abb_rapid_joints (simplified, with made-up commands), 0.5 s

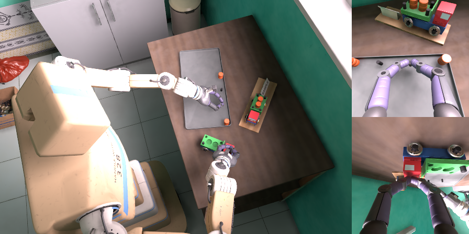R joints 69 29 -94 91 -26 -25 -3, 514 -66 82, 52 49 -70, -68 73 0, 0, tips 0 -5 145, 0 5 146. L joints 31 15 -33 77 -21 -46 130, 585 155 44, 69 -23 -69, -32 -95 0, 2, tips 0 8 144, 0 -10 145. Torso joints 538. Base. Camera 222 -399 1257, 11 42 -90, 93 -37 -6
T_ROB_R: MoveAbsJ [68.8,28.9,-93.8,90.9,-26.5,-25.3,-2.7], v10, fine, tool0;
T_ROB_R: g_MoveTo 0.0;
T_ROB_R: Set_thumb [0.0,-4.5,144.7];
T_ROB_R: Set_index [0.0,5.4,145.9];
T_ROB_L: MoveAbsJ [31.2,14.9,-33.3,76.7,-21.3,-46.4,129.8], v10, fine, tool0;
T_ROB_L: g_MoveTo 1.6;
T_ROB_L: Set_thumb [0.0,8.4,144.5];
T_ROB_L: Set_index [0.0,-9.7,145.3];
Set_torso [538.0];
Set_base [0.0,0.0,0.0];

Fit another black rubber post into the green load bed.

T_ROB_R: MoveAbsJ [68.7,28.7,-94.0,90.6,-26.7,-25.2,-2.7], v10, fine, tool0;
T_ROB_R: Set_thumb [0.0,15.9,133.1];
T_ROB_R: Set_index [0.0,-26.1,125.7];
T_ROB_L: MoveAbsJ [27.2,14.7,-30.2,93.1,-42.6,-50.4,135.5], v300, fine, tool0;
T_ROB_L: g_MoveTo 0.0;
T_ROB_L: Set_thumb [0.0,-19.3,126.4];
T_ROB_L: Set_index [0.0,30.8,115.9];
